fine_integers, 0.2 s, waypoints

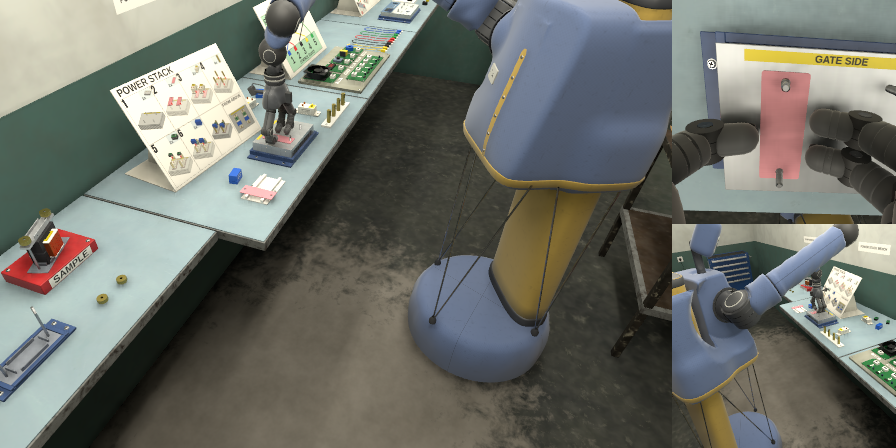R 772 -116 872, -1 -2 -100, -44 -90 2, 36, tips 0 -30 158, 15 28 160, -15 28 160. Base. Camera 752 1184 1579, -10 -77 -63, -99 11 3
77225,-11645,87202,30421,-6983,-95,3590,0,-3049,15792,1517,2789,16014,-1517,2793,16007,0,0,0

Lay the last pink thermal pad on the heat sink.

77328,-11045,89150,30496,-7004,278,3835,0,-3136,15794,1517,2885,16009,-1517,2891,16001,-2,3,-3
